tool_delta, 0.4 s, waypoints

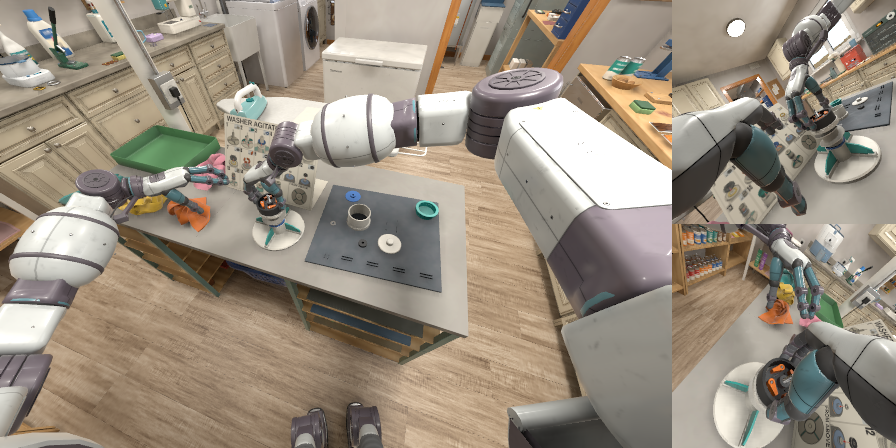R -225 544 517, 3 100 -1, -92 3 40, 76, tips 22 6 153, 34 103 154, 9 103 154. L -413 527 527, 52 80 28, -70 60 -39, 119, tips 21 14 152, 30 -130 154, 6 -130 154. Base. Head -6 52. Camera 702, 0 79 61, 100 0 0

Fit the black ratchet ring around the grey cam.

R499498504497500500486t501525499i499487499m500488498 L501500500t500500500i500500500m500500500 B500500500
